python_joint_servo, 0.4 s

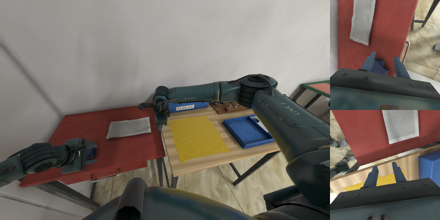R joints 87 26 -101 92 -102 71 -19, 512 -77 930, 19 5 -98, 98 -4 18, 40. L joints 49 70 -72 126 47 -56 150, 428 238 905, 47 -20 -86, -88 1 -48, 50. Torso joints 442. Base. Camera 112 -19 1379, 74 -17 -65, -22 -98 0
right.servo_j([1.525, 0.454, -1.770, 1.598, -1.778, 1.233, -0.337])
right.gripper.move(0.040)
left.servo_j([0.852, 1.217, -1.264, 2.192, 0.819, -0.969, 2.614])
left.gripper.move(0.050)
torso.move(0.442)
base.move(0.000, 0.000, 0.000)

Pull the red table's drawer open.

right.servo_j([1.525, 0.456, -1.770, 1.601, -1.778, 1.232, -0.337])
left.servo_j([0.555, 1.342, -1.314, 2.249, 0.292, -0.693, 2.897])
